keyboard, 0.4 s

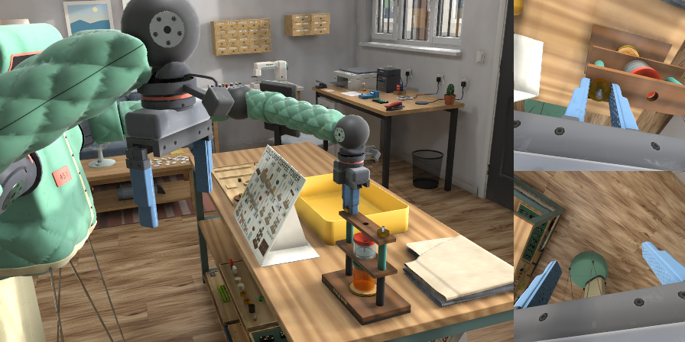R -110 223 564, 0 100 0, -45 0 -89, 110. L 227 511 1178, 0 100 0, 33 0 -94, 27. Base. Camera 742, -1 32 95, 100 5 0

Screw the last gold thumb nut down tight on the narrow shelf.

L> e43 x10
